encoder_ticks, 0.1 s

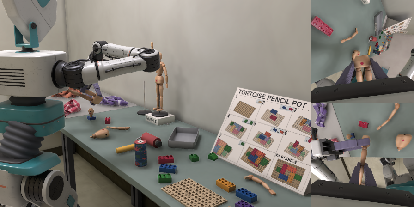R joints 103 57 -85 130 -75 64 130, 369 -73 231, 16 53 -83, -79 -44 -43, 15. L joints 69 2 -57 56 -70 96 -146, 426 -114 168, -56 -61 -56, -6 -65 76, 59. Torso joints 296. Base. Camera -1119 -974 576, 92 31 -24, 32 -95 -1
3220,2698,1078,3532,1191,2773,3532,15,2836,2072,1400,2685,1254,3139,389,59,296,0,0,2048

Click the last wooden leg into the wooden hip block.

3216,2703,1077,3528,1191,2773,3521,0,2834,2077,1401,2697,1255,3139,396,49,296,0,0,2048
